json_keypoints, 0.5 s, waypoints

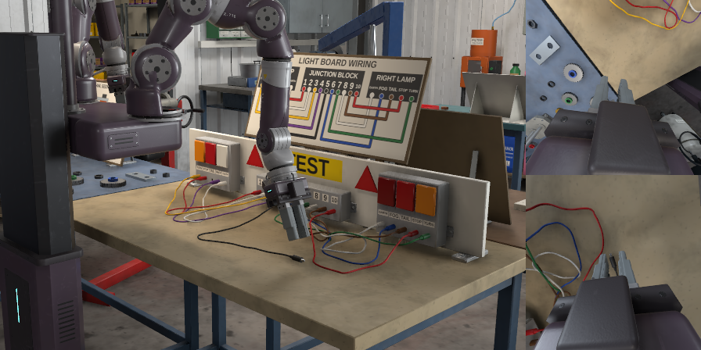R 276 -419 70, -4 -41 -91, -99 10 0, 21. L 331 373 261, 9 -10 -99, -71 -71 1, 21. Base. Camera -802 -1442 530, 67 71 -21, 73 -69 0
{"right": {"points": [281.3, -369.9, 179.6, 296.8, -420.9, 70.2, 255.9, -416.7, 70.1]}, "left": {"points": [319.5, 386.0, 379.8, 316.3, 358.8, 261.2, 345.3, 388.0, 260.9]}, "base": [0.0, 0.0, 0.000]}

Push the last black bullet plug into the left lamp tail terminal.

{"right": {"points": [282.8, -349.5, 139.8, 303.7, -398.2, 30.2, 262.6, -398.3, 30.1]}, "left": {"points": [319.7, 386.7, 379.5, 316.6, 359.5, 260.9, 345.6, 388.7, 260.5]}}
